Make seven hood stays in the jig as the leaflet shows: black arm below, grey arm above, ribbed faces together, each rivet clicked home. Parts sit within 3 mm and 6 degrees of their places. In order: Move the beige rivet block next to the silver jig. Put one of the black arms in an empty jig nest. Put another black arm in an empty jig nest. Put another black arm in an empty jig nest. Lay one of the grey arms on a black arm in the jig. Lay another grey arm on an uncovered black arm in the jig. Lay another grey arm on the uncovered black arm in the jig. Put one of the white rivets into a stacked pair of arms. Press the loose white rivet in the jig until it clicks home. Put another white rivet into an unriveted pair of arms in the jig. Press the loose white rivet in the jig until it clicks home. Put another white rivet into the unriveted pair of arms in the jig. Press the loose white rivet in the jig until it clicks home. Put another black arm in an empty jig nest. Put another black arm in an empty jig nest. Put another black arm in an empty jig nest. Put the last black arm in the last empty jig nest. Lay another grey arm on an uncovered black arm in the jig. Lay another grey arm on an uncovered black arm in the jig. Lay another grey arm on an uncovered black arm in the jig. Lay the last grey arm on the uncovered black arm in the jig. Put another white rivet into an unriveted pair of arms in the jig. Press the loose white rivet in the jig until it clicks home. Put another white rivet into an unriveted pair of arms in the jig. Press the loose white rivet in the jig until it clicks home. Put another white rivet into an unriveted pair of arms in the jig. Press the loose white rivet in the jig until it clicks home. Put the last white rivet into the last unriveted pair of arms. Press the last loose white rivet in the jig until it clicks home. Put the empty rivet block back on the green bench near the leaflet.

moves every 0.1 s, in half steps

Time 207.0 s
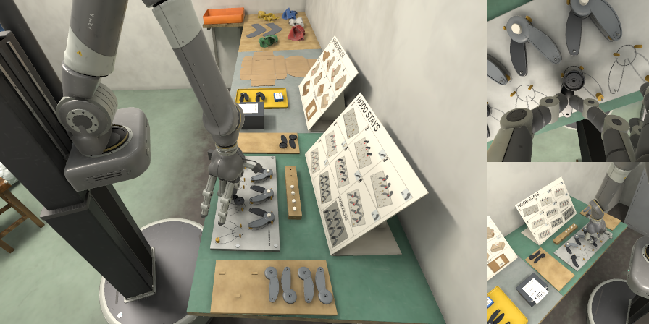C543 R485658382498600497454497411000t500488676i530611667m500511678r470610668e447499400

hold
hold
hold
R501502498
R502506497
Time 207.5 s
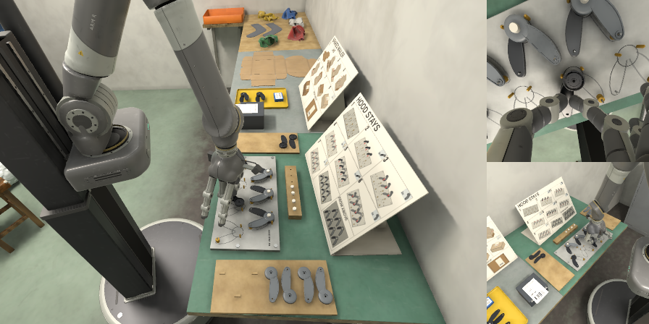C543 R484659382499600497454496411000t500488676i530611667m500511678r470610668e448500400

R501508498
R500510500
R500510500
R500508500
R500506500
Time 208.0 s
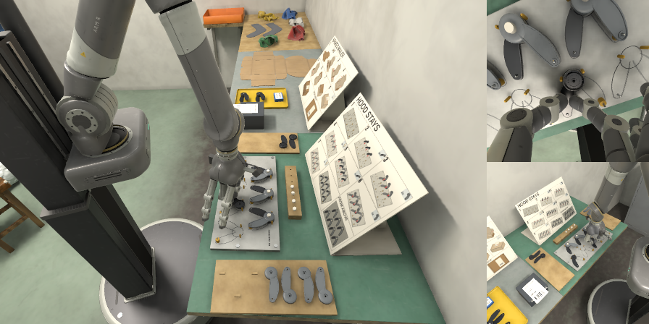C543 R485661382498600497454496411000t500488676i530611667m500511678r470610668e450501399

R500504500
R500502500
hold
hold
Rt500502499i500501500m500496499r500502499
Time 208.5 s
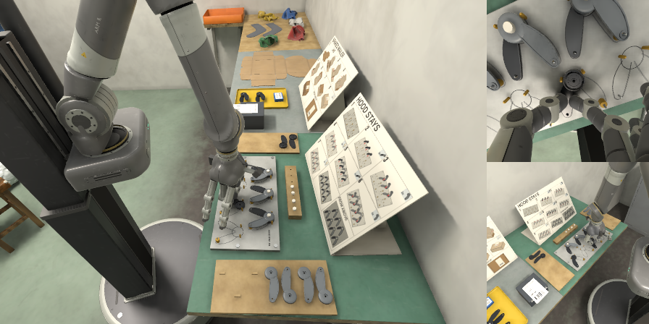C543 R485662382499600497455496411000t500488676i530611667m500511678r470610668e451502399

Rt500499499i500506496m500499499r500507495
Rt500497500i500511492m500502500r500512492
Rt500496500i500512490m500503500r500512491
Rr500508493
hold
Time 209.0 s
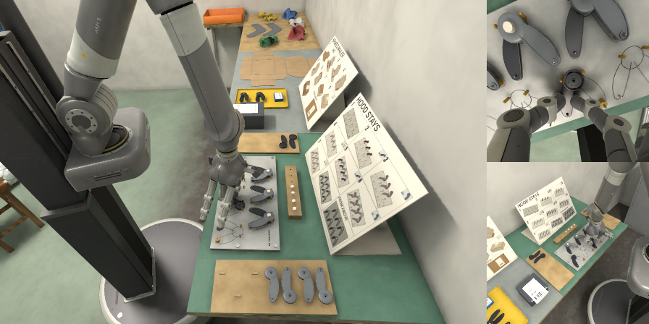C543 R485662382499600497455496411007t500484676i530624657m500514678r470623659e451502399

R500490500i500502499r500501499
R500468500r500503497
R505444507500496500500r500503497
R512426520500490500500r500504496
R524422534500478500500r500503497
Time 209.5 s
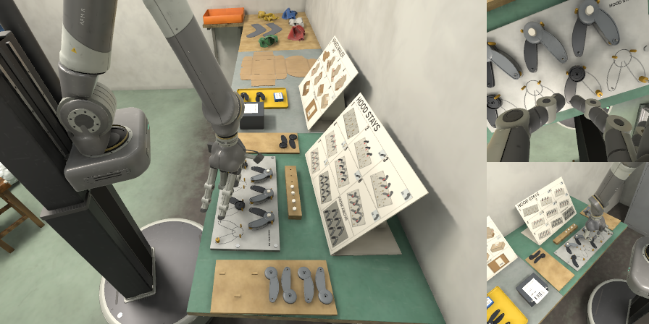C543 R487649385499600497460497408007t500484676i530625657m500514678r470620661e440496401

R535428549499466502500r500503497
R543440562500454503500
R551448574502442501500r500503497
R556456580500434500500r500503497
R558464584500430500500r500503497
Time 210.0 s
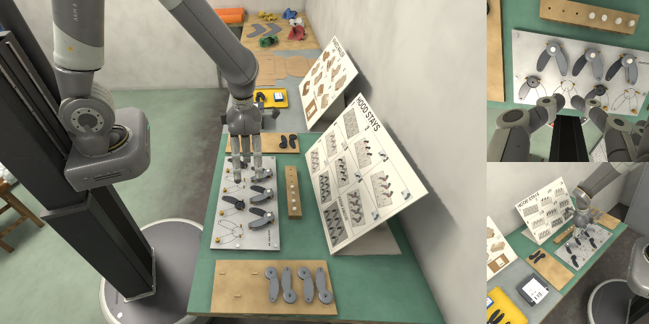C543 R500633404501600496511496401007t500484676i530625657m500514678r470618663e431492404

R561474587502428501500r500507494
R563482588502428501500
R561490587502426501500r500508493
R560498588503426500500r500503497
R562504590503428500500
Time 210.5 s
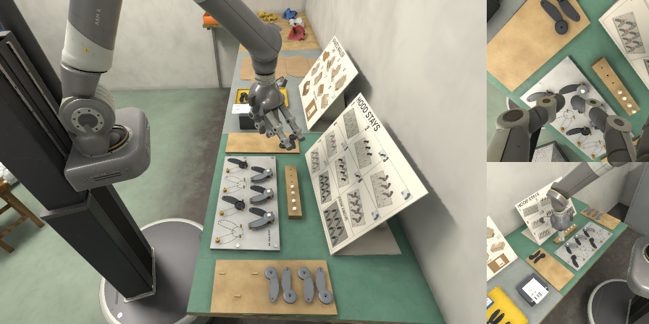C543 R515630426501600498569497427007t500484676i530625657m500514678r470625657e441497410

R561510587503428500500e557534515
R560520586503430500500e562540516
R558530582501432498500e563546520
R553540575501440498500e561552523
R546548564501450498500
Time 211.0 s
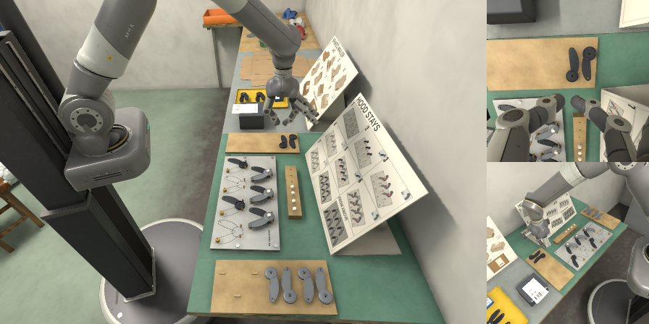C543 R532638451501600499599499489007t500484676i530625657m500514678r470625657e457509416

R534552550501464498500
R524554534501478498500
R514552521501488498500
R508542509
R503526502501500498500
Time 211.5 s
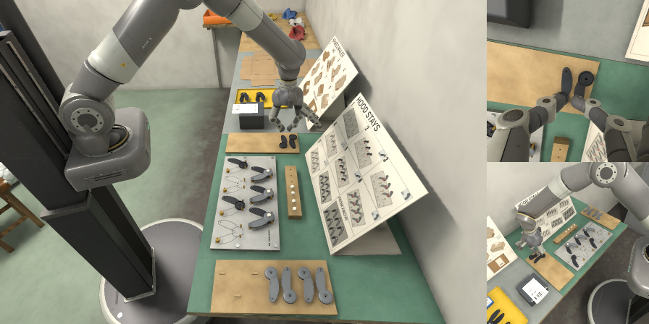C543 R537651459501600499600499506007t500484676i530625657m500514678r470625657e467521421

R500510500501500498500
hold
hold
R500500497
R501504498
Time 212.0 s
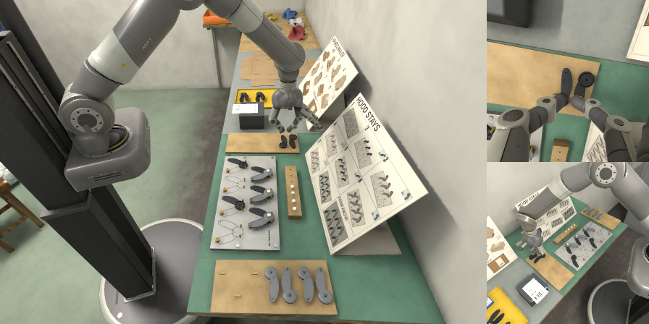C543 R537652458502600500600498506007t500484676i530625657m500514678r470625657e468521421

R500522500500502500500
R502542501500504500500
R502544501
R500534500
R498524499
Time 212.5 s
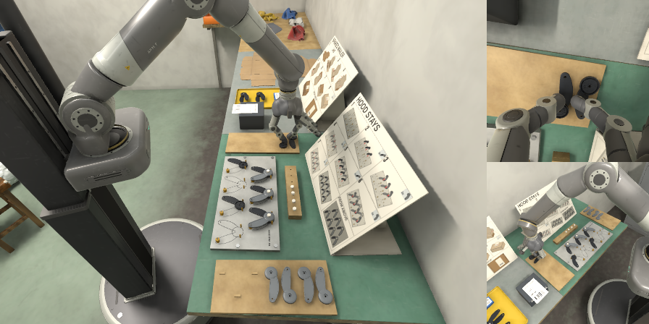C543 R537661459502600500600498504007t500484676i530625657m500514678r470625657e471526423

R500518500
R500510500
hold
hold
Rt500504500m500496500
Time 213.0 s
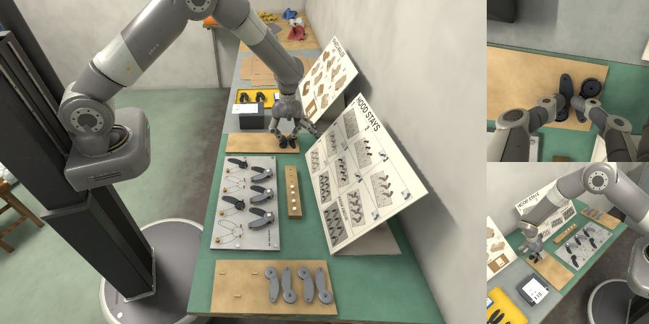C543 R537663458502600500600498504007t500484676i530625657m500514678r470625657e472527424

Rt500505500
Rm500495500
Rt500505500m500495500
Rt500501499m500498499r500499501
Rt500502499i500497503m500496498r500495504
Ri500495504r500493506
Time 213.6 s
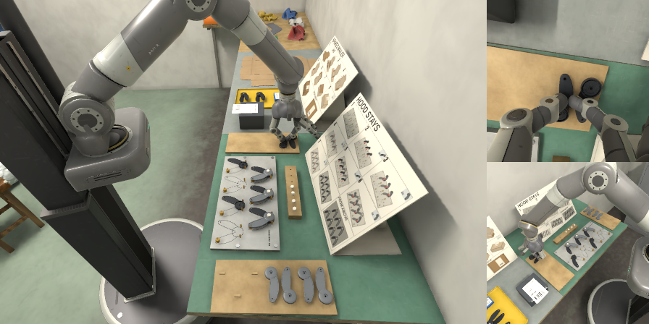C543 R537663459502600500600498504000t500487676i530624657m500511678r470623658e472527424

Ri500494505r500492506
Ri500495504r500493506
Ri500493505r500493505
hold
R500496500i500495504
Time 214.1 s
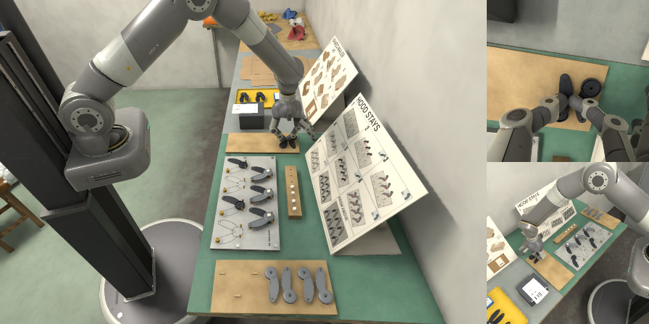C543 R537663459502600500600498504000t500487676i530614665m500511678r470612667e472527424

R498480499i500496503r500498501
R494462495500498500500
R479450478500490500500
R461452459500480500500
R445458441500470500500
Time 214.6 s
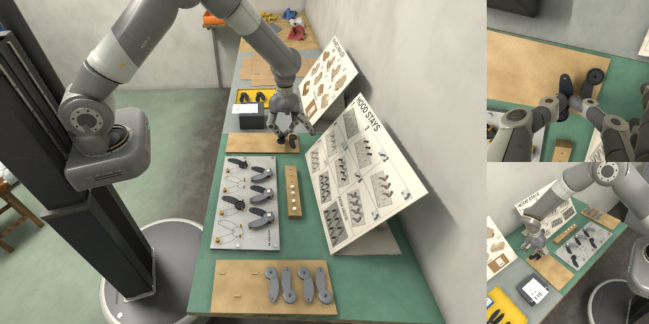C543 R533653454502600500599498512000t500487676i530611668m500511678r470610668e466518419

R432468431500460500500
R426478423500454500500
R421484417499450502500
R418492414499448502500
R416498416499448502500
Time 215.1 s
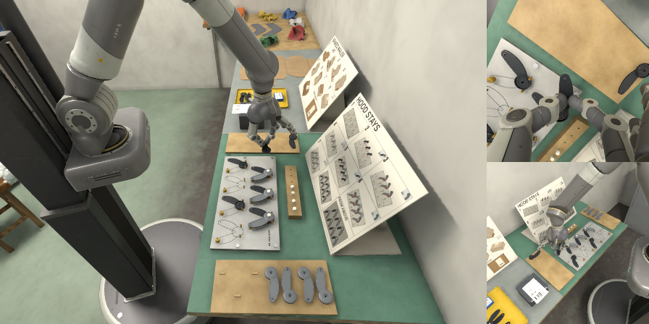C543 R512648432503600502584496554000t500487676i530611668m500511678r470610668e453503403

R418504417499450502500
R422510418500452503500
R427516424500456503500
R437522435500464500500
R451530449500474500500
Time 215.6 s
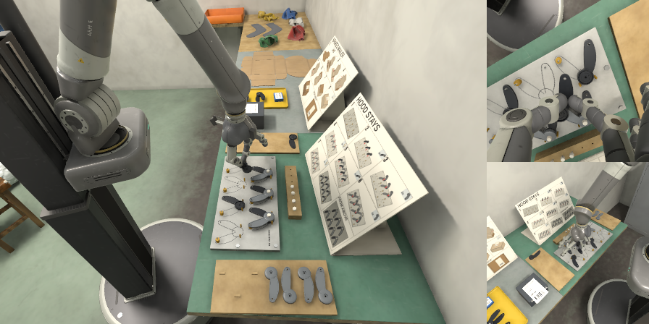C543 R491651411503600503553496585000t500487676i530611668m500511678r470610668e443497390

R465534464499482502500
R482536481
R493530492499498502500
R498516499
R500504500
